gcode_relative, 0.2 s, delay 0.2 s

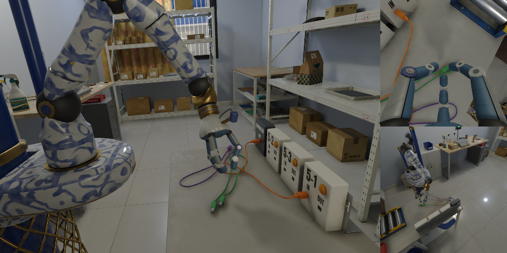R 511 -91 905, 18 -53 -83, -98 -12 -14, 24, tips 0 -20 147, 18 10 146, -17 10 147. Base. Camera 409 -656 1224, 2 95 -32, 100 -5 -8

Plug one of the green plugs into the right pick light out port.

G91 G1 X-11.7 Y5.0 Z-12.3 A1.2 B-1.1 C-8.0 S24.1
